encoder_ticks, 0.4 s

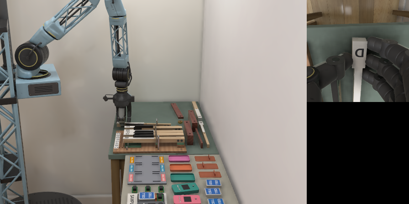R joints 20 43 14 134 -69 7 -10, 498 -42 28, 2 5 -100, 37 93 5, 17, tips 0 -19 175, 30 21 178, 0 21 177, -30 17 177. Torso joints 581. Camera 5 -2009 833, 30 90 -32, 95 -32 0
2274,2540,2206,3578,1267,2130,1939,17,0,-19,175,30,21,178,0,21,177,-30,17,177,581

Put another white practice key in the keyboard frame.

2267,2541,2214,3573,1276,2137,1942,3,0,-13,172,30,15,176,0,16,176,-30,14,176,581
